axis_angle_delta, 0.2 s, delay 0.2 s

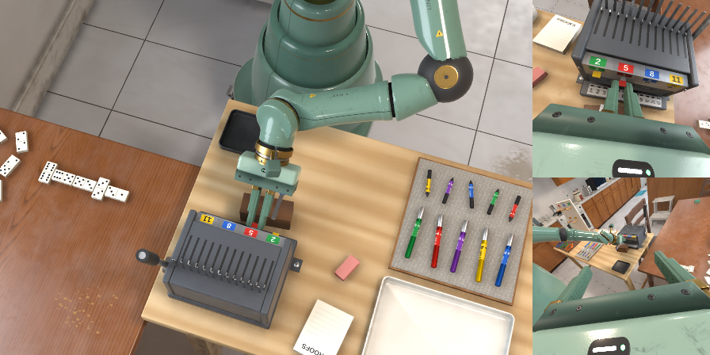R 379 -97 383, 27 90 -33, 95 -31 -9, 110. L 516 423 80, 63 42 -65, 55 -84 0, 11. Camera 785 836 1361, -24 -34 -91, -79 62 -2

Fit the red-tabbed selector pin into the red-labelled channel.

right position: 0.0 0.0 0.0
left position: 0.8 0.6 0.0; rotation: 0.49 -0.87 0.02 0.4; gripper: 0.0
